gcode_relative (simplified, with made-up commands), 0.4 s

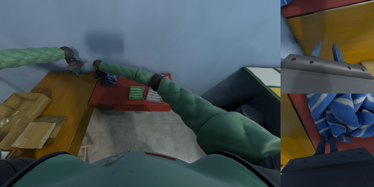R 776 371 776, 0 17 -99, -1 -99 -17, 15. L 790 541 867, 0 0 -100, -92 39 0, 36. Base. Head 0 52. Camera 139 8 1434, 61 -1 -79, 0 -100 1

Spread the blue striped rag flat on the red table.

T1 G91 G1 X0.1 Y-1.0 Z2.0 A-0.1 B-0.1 C0.1 S8.0
T2 G91 G1 X0.2 Y0.2 Z-0.4
